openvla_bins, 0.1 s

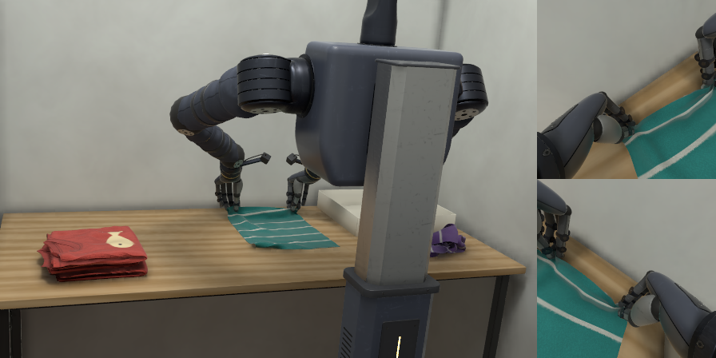R 71 84 2034, -23 95 23, -39 -30 87, 0, tips 14 34 125, 21 48 125, 4 50 125, -13 47 122, -28 49 110. L -101 83 1989, 6 94 33, 22 31 -92, 0, tips 14 -39 126, 23 -50 126, 4 -51 125, -13 -47 122, -28 -49 110. Base. Camera 610, 7 -97 -24

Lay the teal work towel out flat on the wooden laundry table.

128 128 129 128 128 128 0 128 128 128 128 128 128 128 128 128 128 128 128 128 128 128 128 128 130 128 128 128 0 128 128 128 128 128 128 128 128 128 128 128 128 128 128 128 128 128 128
